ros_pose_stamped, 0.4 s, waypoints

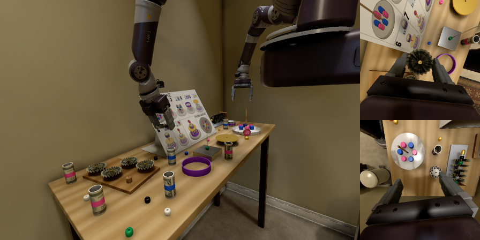R 405 -463 987, -3 24 -97, 99 16 0, 94. L 477 156 951, 6 -43 -90, -99 -14 0, 64. Base. Camera 26 567 1097, 65 -73 -21, -76 -65 -7
right_pose: {position: {x: 0.4051, y: -0.4631, z: 0.9865}, orientation: {x: -0.643, y: -0.757, z: -0.080, w: 0.091}}
right_gripper: {position: 0.0940}
left_pose: {position: {x: 0.4767, y: 0.1564, z: 0.9509}, orientation: {x: 0.737, y: -0.639, z: 0.166, w: 0.145}}
left_gripper: {position: 0.0638}
base: {forward: 0.0000, left: 0.0000, turn_left: 0.000}

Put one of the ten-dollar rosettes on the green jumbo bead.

left_pose: {position: {x: 0.3688, y: 0.0321, z: 0.9756}, orientation: {x: 0.570, y: -0.790, z: 0.126, w: 0.185}}
left_gripper: {position: 0.0625}
base: {forward: 0.0001, left: -0.0001, turn_left: 0.000}
